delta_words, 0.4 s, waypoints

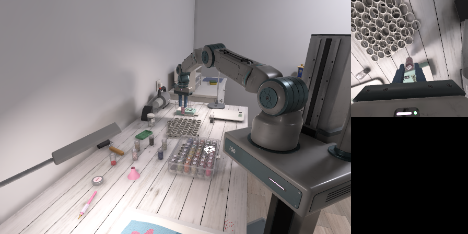R 48 433 1278, 0 100 0, -82 0 57, 26. Base. Camera 1276, 0 37 93, 100 0 0

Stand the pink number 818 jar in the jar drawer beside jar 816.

R left 6 up 51 near 74 cw 9 close 4 B500500500
